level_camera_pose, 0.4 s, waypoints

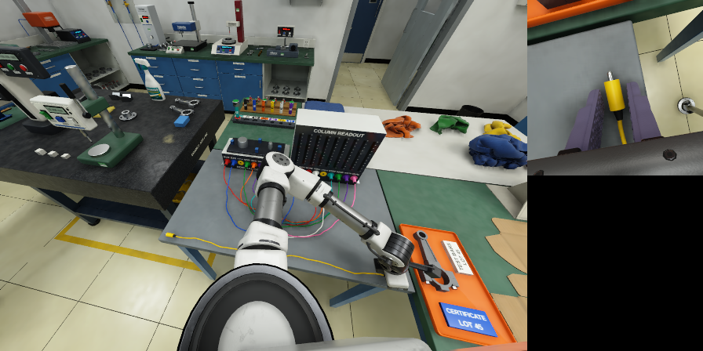R 421 655 143, 41 91 -7, -19 1 -98, 24. Base. Camera 670, 0 74 67, 100 0 0
R605664286541591493481501402024 B500500500

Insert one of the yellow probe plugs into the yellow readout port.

R605664286541591493482501402000
